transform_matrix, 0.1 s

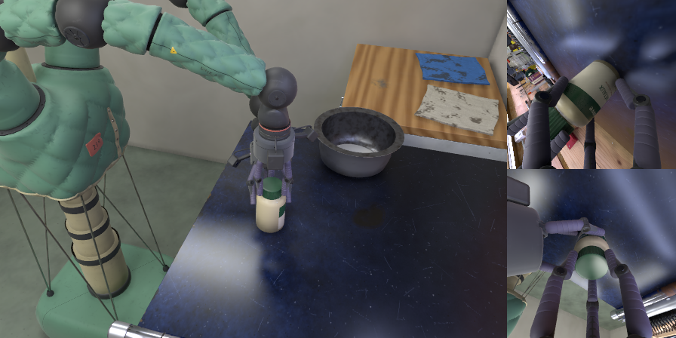R 700 -127 1023, -1 0 -100, 98 -22 -1, 48. L 693 -111 956, 26 -72 -64, -22 61 -76, 79. Camera 848 -783 1628, -22 74 -64, 96 28 0
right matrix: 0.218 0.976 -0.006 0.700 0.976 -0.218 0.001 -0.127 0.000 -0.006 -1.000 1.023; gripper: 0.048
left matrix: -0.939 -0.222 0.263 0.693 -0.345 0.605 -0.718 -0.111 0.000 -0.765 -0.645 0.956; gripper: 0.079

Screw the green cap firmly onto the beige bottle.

right matrix: 0.384 0.923 0.002 0.700 0.923 -0.384 0.004 -0.128 0.004 0.000 -1.000 1.019; gripper: 0.039
left matrix: -0.940 -0.222 0.260 0.693 -0.341 0.605 -0.719 -0.112 0.002 -0.765 -0.644 0.955; gripper: 0.072
